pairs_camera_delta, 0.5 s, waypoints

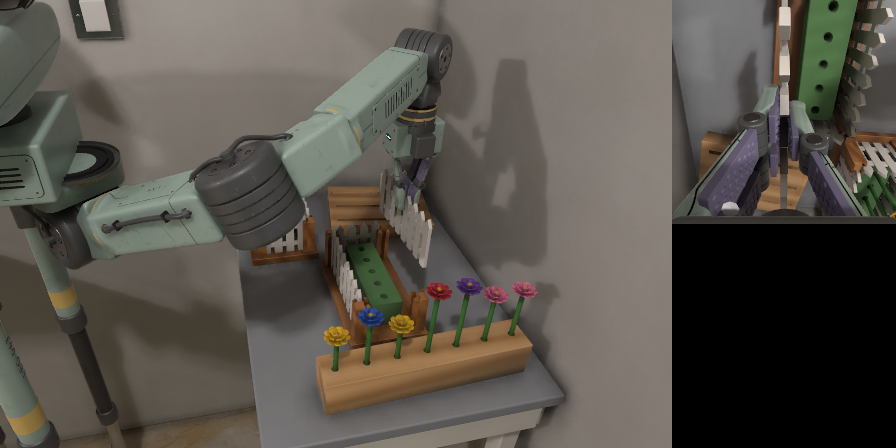R 120 -43 884, -3 83 55, -95 15 -27, 5. Camera 662, 3 -83 -55

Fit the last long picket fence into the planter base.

position x=+0 y=+28 z=+5 rotation rx=-0.1 ry=+3.7 rz=+2.5 grip=-5
